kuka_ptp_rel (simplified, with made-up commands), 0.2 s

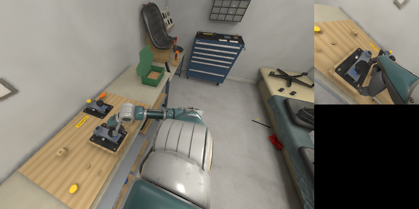R joints -14 48 2 125 37 -66 18, 421 -272 160, 0 0 -100, 99 15 0, 46, tips 15 8 124, 16 95 125, 7 44 74, -10 40 66, -21 39 60. Torso joints 811. Base. Head -68 49. Camera 82 -78 750, 24 -61 -75, -93 -37 0

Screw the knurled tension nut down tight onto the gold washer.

PTP_REL {A1 -2.48, A2 1.65, A3 2.76, A4 -0.95, A5 3.29, A6 2.22, A7 -2.19}
GRIP(41.5)
SET_index({index_x -1.4, index_y -2.8, index_z -0.6})
